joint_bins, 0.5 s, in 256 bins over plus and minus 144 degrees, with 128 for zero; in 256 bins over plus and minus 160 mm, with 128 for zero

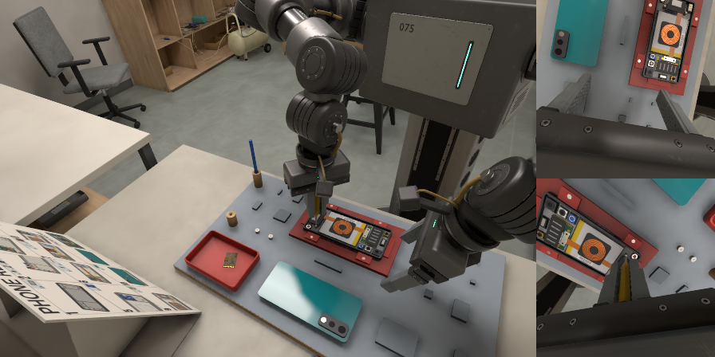R joints 112 -5 -111 82 -70 24 114, 525 16 88, 0 0 -100, 89 -45 0, 13. L joints 119 42 -125 112 -40 17 -91, 526 198 101, 11 -45 -88, -96 -26 1, 94. Torso joints 633. Camera 849 308 552, -45 -61 -65, -74 66 -10

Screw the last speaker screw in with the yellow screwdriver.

130 128 126 129 131 129 142 0 128 128 128 128 128 128 128 217 128
